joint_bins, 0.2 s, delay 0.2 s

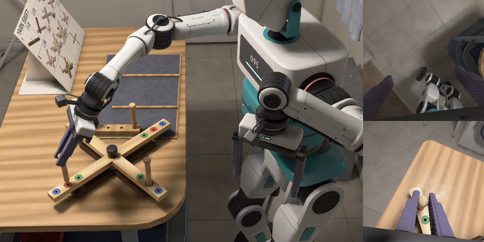R joints 98 -1 -100 44 -102 68 -128, 725 -33 166, 53 -4 -85, -6 -100 0, 21. L joints 169 73 -132 111 -60 115 -102, 310 391 321, 0 0 -100, 67 -74 0, 128. Torso joints 380. Base. Camera 789 1193 1287, -25 -72 -65, -94 35 -3

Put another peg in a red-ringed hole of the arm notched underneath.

126 127 128 126 128 127 127 1 128 128 128 128 128 128 128 255 128 128 128 128
